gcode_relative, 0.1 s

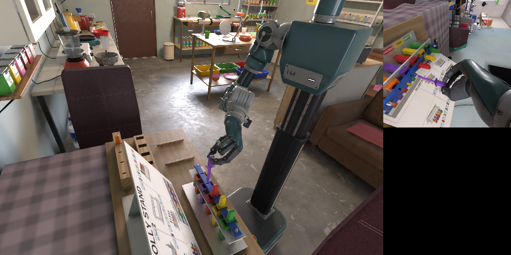R 505 16 244, 78 -19 -60, 24 97 0, 8, tips 15 36 124, 21 59 124, 4 59 122, -10 40 66, -21 39 59. Camera 851 315 673, -52 -62 -58, -79 61 6

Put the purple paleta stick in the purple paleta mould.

G91 G1 X-0.6 Y-0.6 Z-0.6 A0.0 B0.0 C0.0 S0.0
